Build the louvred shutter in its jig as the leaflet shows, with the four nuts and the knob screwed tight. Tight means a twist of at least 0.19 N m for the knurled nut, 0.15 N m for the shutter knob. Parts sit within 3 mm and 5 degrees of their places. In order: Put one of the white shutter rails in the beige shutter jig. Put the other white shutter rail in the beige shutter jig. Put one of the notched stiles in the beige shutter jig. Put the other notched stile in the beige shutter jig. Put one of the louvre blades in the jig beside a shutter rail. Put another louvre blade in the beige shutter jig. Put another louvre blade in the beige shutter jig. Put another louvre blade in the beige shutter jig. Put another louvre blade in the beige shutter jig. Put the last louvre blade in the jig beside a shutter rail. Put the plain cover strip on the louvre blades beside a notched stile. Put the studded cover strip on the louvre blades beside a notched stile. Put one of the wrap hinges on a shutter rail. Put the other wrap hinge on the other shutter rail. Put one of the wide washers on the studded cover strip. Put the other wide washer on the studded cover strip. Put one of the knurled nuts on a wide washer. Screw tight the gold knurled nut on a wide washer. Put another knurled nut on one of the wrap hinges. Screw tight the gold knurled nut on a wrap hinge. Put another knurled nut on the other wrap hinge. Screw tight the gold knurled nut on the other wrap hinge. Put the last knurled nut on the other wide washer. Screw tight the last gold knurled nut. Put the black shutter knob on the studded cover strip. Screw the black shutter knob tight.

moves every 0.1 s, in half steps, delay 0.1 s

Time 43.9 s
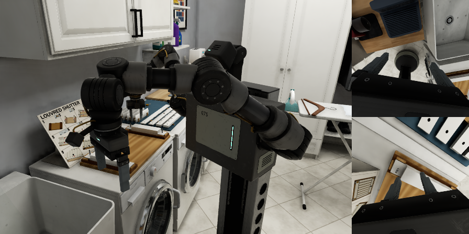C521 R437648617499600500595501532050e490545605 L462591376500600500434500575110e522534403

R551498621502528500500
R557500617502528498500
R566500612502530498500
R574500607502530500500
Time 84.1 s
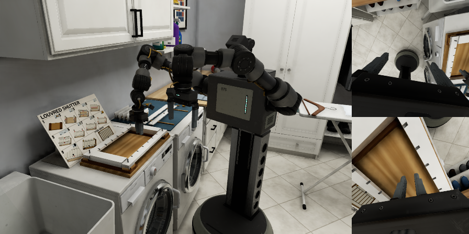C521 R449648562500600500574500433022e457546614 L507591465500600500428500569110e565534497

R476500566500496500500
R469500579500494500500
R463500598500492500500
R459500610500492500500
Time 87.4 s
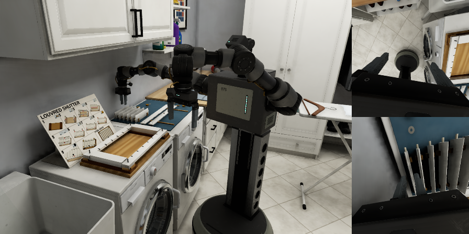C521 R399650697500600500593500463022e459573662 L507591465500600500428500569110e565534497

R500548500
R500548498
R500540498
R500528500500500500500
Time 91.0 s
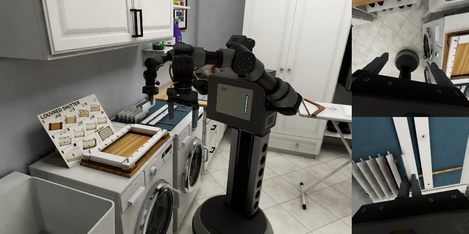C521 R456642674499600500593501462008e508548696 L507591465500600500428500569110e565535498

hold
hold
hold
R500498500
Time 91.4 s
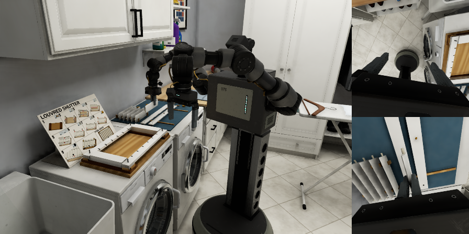C521 R459642672500600500593500462008e510548696 L507591465500600500428500569110e565534498

hold
B500500506
B500500520
R498498498 L502500498 B500500538
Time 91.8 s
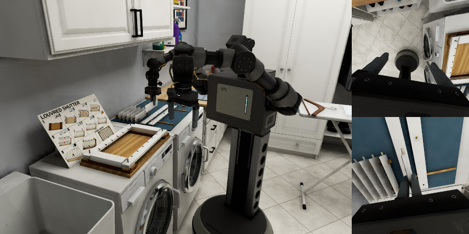C521 R458642671500600499593500463008e510548696 L508591465500600500427500568110e565534497

B500500554
R501498494 L505502493 B500500565
R501498494 B500500570
B500500567
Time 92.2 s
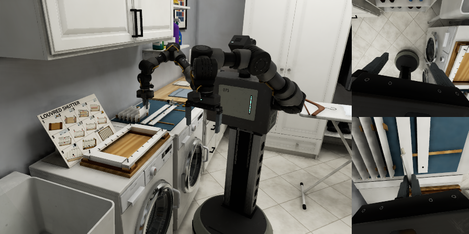C521 R446642647500600500598500479008e495548682 L529591451500600500417500556110e578534493

B500500561
L500498502 B500500549
R502500504 B500500535
R502500504 L498498502 B500500516
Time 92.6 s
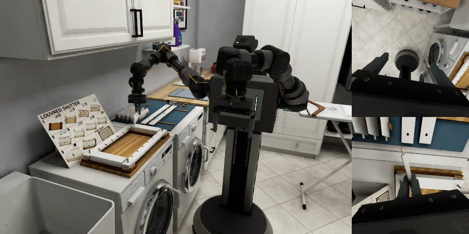C521 R438642620500600500600500495008e479548662 L552591441500600500409500541110e595534490

R501500506 L496498504
hold
hold
hold
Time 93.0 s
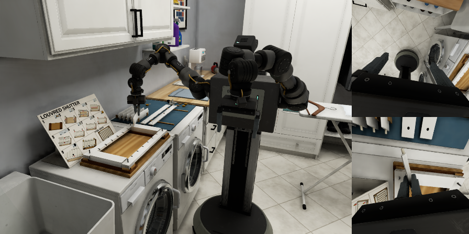C521 R437642619500600500600500496008e478548659 L554591441500600500408500540110e597535491

hold
hold
hold
hold
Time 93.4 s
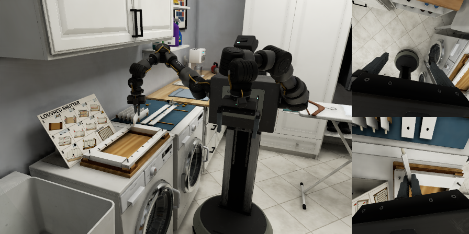C521 R438642619500600500600500496008e478548659 L554591440500600500408500540110e597535491

R495500477500492500500
R489500452500482500500
R482500427500472500500
R476500411500466500500
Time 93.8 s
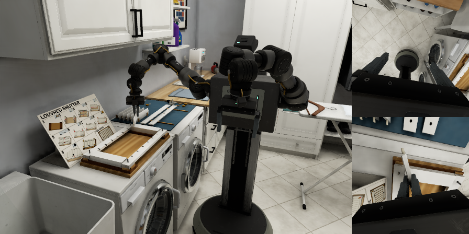C521 R436642613500600500600500504008e475548656 L554591441500600500408500540110e597535491

R472500392500458500500
R471500382500454500500
R470500378500454502500
R469500382500456502500
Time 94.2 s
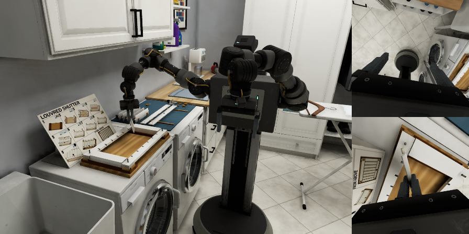C521 R430642591501600500594499534008e461553643 L554591441500600500408500540110e597534491

R472500392498458500500
R475500401498462500500e462508413
R477498407498464502500e483464405
R476496397498460502500e493444384
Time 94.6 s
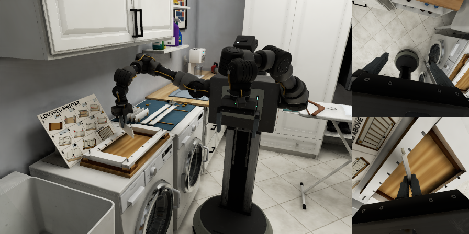C521 R424642569501600501581499559008e449558625 L553591441500600500408500540110e597534491

R471494382498456502500
R470498376498456502500
R468504374498458502500
R472512390498460502500
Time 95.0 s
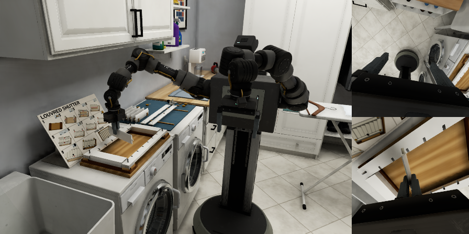C521 R418642546500600501560499580008e448549599 L554591440500600500408500540110e597535491

R476518409498462502500
R485524438498470502500
R490528461498482500500
R494520483498492500500
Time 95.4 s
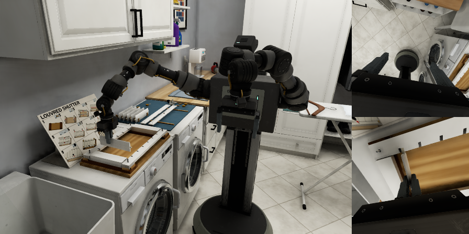C521 R414647530500600501539499592008e450550577 L554591440500600500408500540110e597535491

R497508494
hold
hold
hold
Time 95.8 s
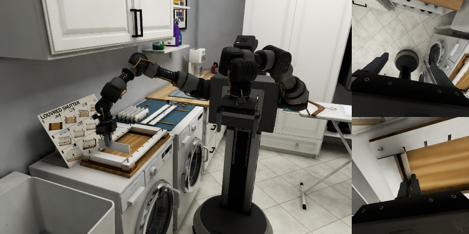C521 R414649528500600500537500593008e449552575 L554591441500600500408500540110e597535491

hold
R502508500
R502516498
R502524498
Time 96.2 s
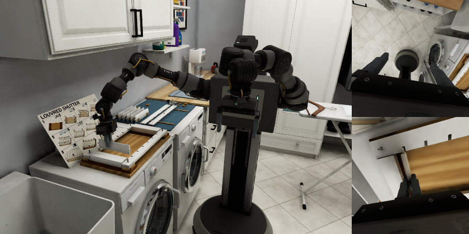C521 R414650528500600500537500593008e449552575 L554591441500600500408500540110e597535491

R500528498
R502530500
R502528500
R500524502500500502500
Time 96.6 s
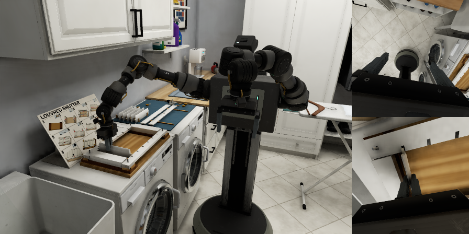C521 R414656528500600500537500593008e448556574 L554591440500600500408500540110e597535491

R500518500
R502512500
R502510500
hold
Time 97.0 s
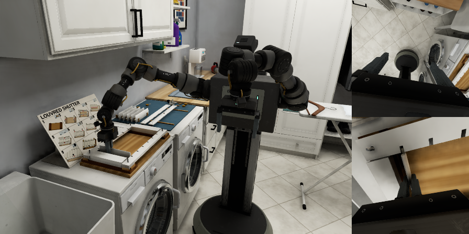C521 R414660528500600500537500593008e447558573 L554591440500600500408500540110e597535491

hold
hold
R500502500500500500515
R500502500500500500512
hold
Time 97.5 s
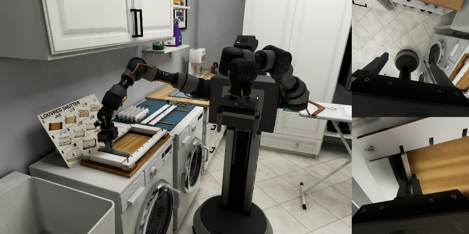C521 R414660528500600500537500593017e447558573 L554591441500600500408500540110e597535491

R500498500
R500478500
R500446500
R501432512500504500500
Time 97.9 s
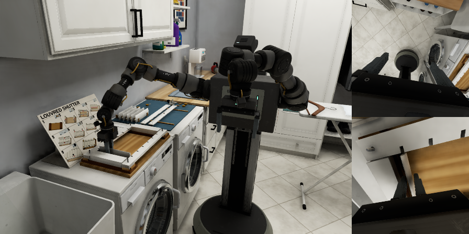C521 R414658528500600500537500593020e447558573 L554591440500600500408500540110e597535491

R502448536500514500500
R498472566500522500500
R493486592500524500500
R491494612500526498500
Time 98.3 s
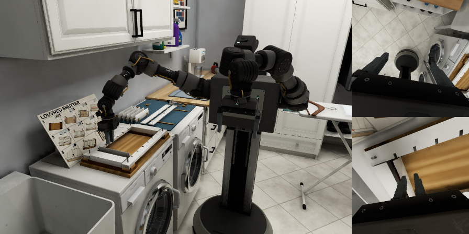C521 R414648537499600499547501588020e448551582 L554591440500600500408500540110e597535491

R494496626502528498500
R495498634502532500503
R495500634502536500500
R495502634500536500500e517516615
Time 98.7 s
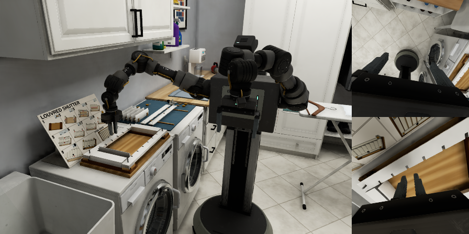C521 R412647562499600499564501577020e447554606 L554591440500600500408500540110e597535491

R495502634502536500500e527500600
R494500636502538500500e534492590
R494498636502538498500e537486579
R494498636502538500500
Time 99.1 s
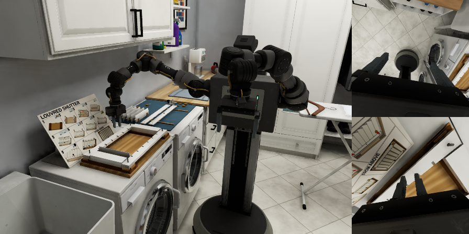C521 R411648589500600499582501557023e452556628 L554591441500600500408500540110e597534491

R492498638502538500500
R492500636502536500500
R493500634500536500500
R495500634500536500500
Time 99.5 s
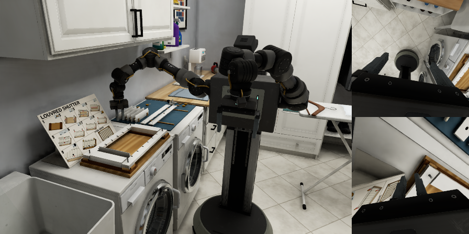C521 R410648617500600500594500534023e460552641 L554591441500600500408500540110e597534491

R495498634502538500500
R494498636502538500500
R493498634502536500500
R493500634500536500500
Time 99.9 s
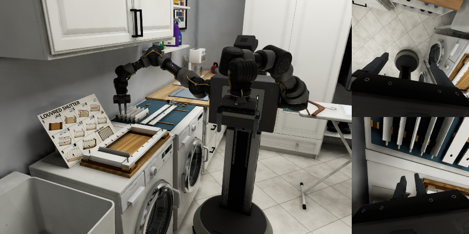C521 R409648645500600500600500508023e466552650 L554591441500600500408500540110e597534491

R493500634500536500500
R493500630502536500500
R494500624502534500500
R495500612502530500500
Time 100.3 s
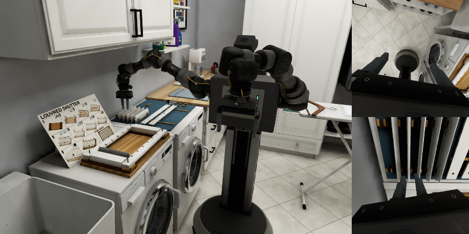C521 R408648672500600499598500483023e467556653 L554591441500600500408500540110e597534491

R495500596502526500500
R495500576502522500500
R498500556500516500500
R500500536500510500500
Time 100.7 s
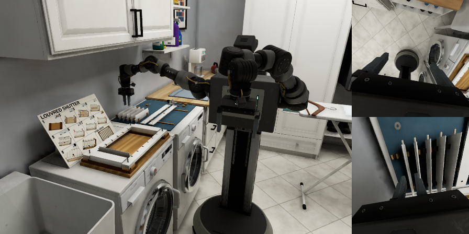C521 R407648690500600500594500466023e463565653 L554591441500600500408500540110e597534491

hold
R500498504
R500498500
hold
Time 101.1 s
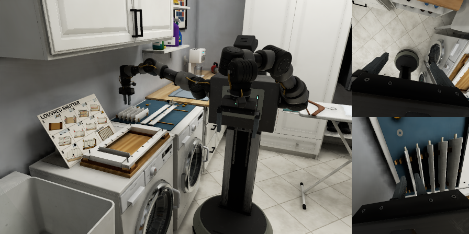C521 R407648694500600499593500463023e461569652 L554591441500600500408500540110e597534491

R500502500
R500516500
R502532500
R502544500
R502548500502502500500
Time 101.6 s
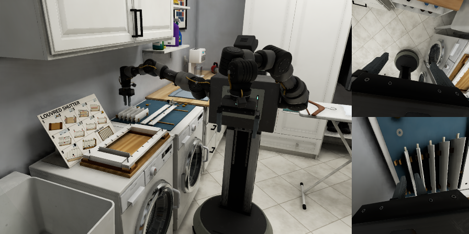C521 R407651694500600500593500463023e461571653 L554591441500600500408500540110e597534491

R500546500
R500540500
R500530500
R500520500
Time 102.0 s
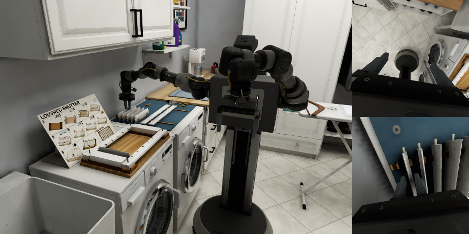C521 R407661694500600500593500462023e461576654 L554591441500600500408500540110e597534491

R500510500
hold
hold
R502498500500500500477
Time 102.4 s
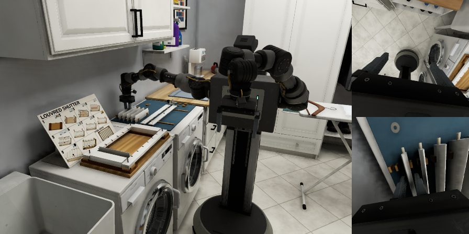C521 R407664694500600500593500462023e460578654 L554591441500600500408500540110e597534491

hold
hold
hold
hold
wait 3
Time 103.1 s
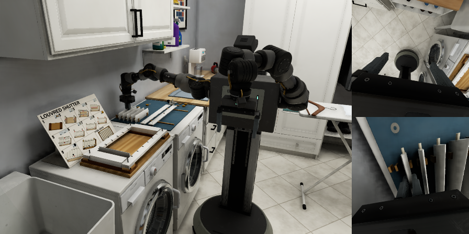C521 R407664694500600500593500462009e461578654 L554591441500600500408500540110e597534491

hold
hold
R500478500
R500454500
R500430498
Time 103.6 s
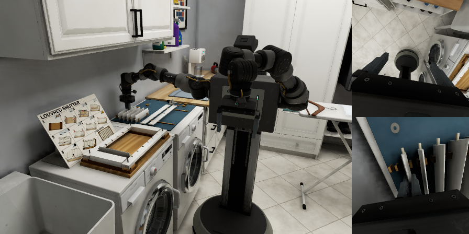C521 R407662694500600500593500462008e461577654 L554591441500600500408500540110e597534491

R504420486498498502500
R507422453498482500500
R510436415498466500500
R511458385500460500500
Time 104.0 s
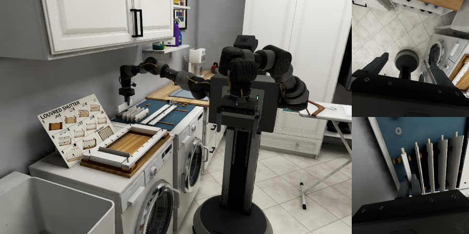C521 R407648690500600500594500466008e463565653 L554591441500600500408500540110e597534491

R511478370500464500500
R511492366498464500500
R511500366498462500500
R511502370498462500500
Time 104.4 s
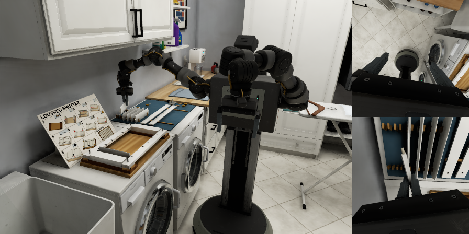C521 R409642665499600501600501492008e470551653 L554591440500600500408500540110e597534491

R513502369498462500500
R513500367498462498500
R513500367498462500500
R513500369498462500500
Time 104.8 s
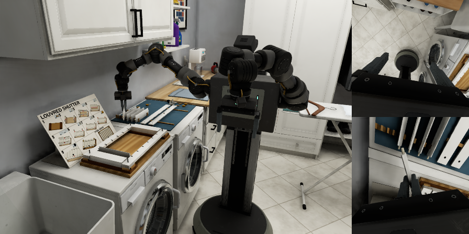C521 R411642639500600500598500520008e469547649 L554591441500600500408500540110e597534491

R511500368500462500500
R511500368500462500500
R513500367498462500500
R513500369498462500500
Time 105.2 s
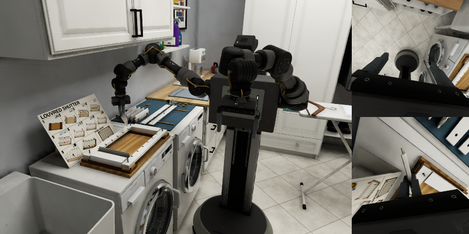C521 R413642612499600501589500545008e463546640 L554591441500600500408500540110e597534491

R513500371500462500500
R511500370500462500500e463506421
R511498368498462500500e466502412
R513498367498464500500e473494402
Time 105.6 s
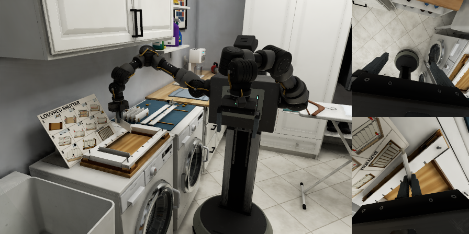C521 R416642585499600501574500567008e455548627 L554591441500600500408500540110e597534491

R511498370498466500500
R510502374498468500500
R509506384498470500500
R509514402498470500500
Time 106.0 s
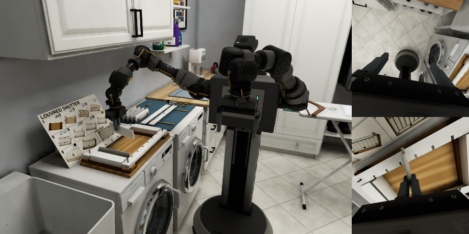C521 R418642559500600501555499583008e450546606 L554591440500600500408500540110e597535491

R507520422498472500500
R504526448498480500500
R501528470
R499518488498496502500
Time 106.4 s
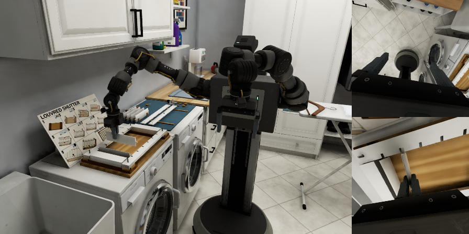C521 R420647542500600501539499592008e450547589 L554591440500600500408500540110e597535491

hold
R500498500
hold
hold
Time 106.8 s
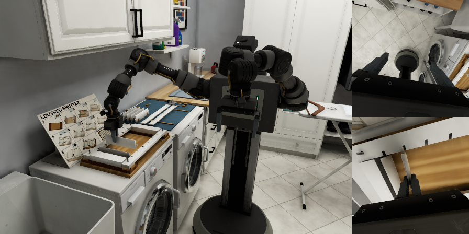C521 R419649541499600500537500593008e449548588 L554591441500600500408500540110e597535491

R500508502
R498516502
R498524502
R500526500
